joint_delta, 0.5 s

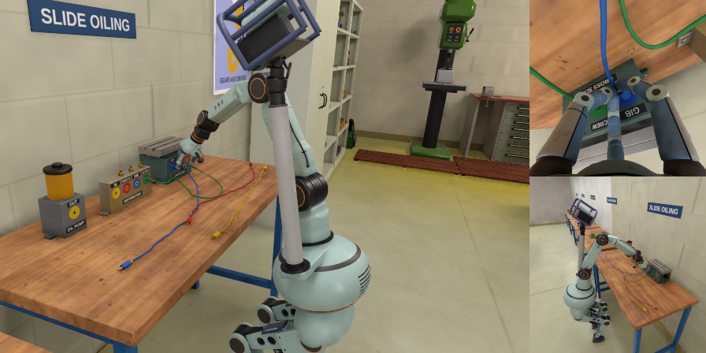R joints 10 13 101 31 27 -76, 582 -47 80, 54 12 -83, 60 64 48, 7, tips 0 -9 149, 17 -3 144, -7 -4 141. Torso joints 142. Base. Camera -528 1111 575, 48 -82 -32, -85 -52 5

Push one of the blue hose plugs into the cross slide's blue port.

R507484534542482454518t500487498i503512503m488514505 B501500501
